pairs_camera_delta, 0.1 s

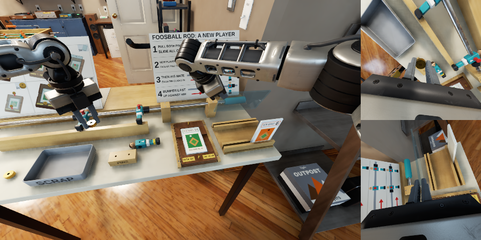R 151 -91 509, 61 32 72, 17 84 -52, 5. L -281 5 455, 0 74 68, 68 -49 54, 24. Base. Head 7 42. Camera 457, 0 -74 -67

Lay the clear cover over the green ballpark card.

R: position x=+2 y=-11 z=-13 rotation rx=+8.5 ry=-2.8 rz=+1.5 grip=-5 | L: position x=+0 y=+0 z=+0 grip=-11
